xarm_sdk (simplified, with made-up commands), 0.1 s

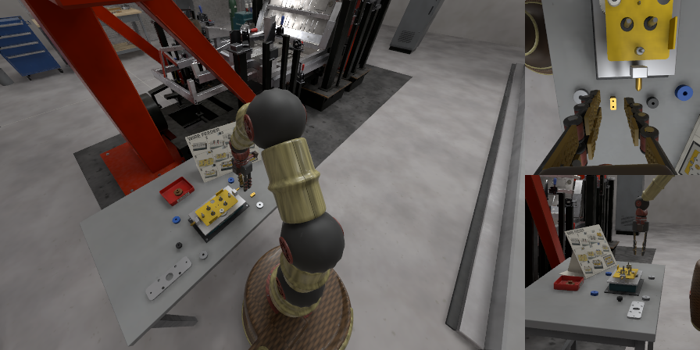R 513 -161 168, 0 1 -100, 100 8 0, 33. Base. Camera 34 139 924, 47 -42 -77, -66 -75 0
arm.set_servo_cartesian([512.8, -160.8, 167.9, 179.9, -0.7, 94.3])
arm.set_gripper_position(213)
base.move(0.0, 0.0, 0.0)

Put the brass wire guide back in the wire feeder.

arm.set_servo_cartesian([516.4, -202.6, 116.0, 179.9, 0.0, 93.8])
base.move(-0.1, 0.0, 0.0)
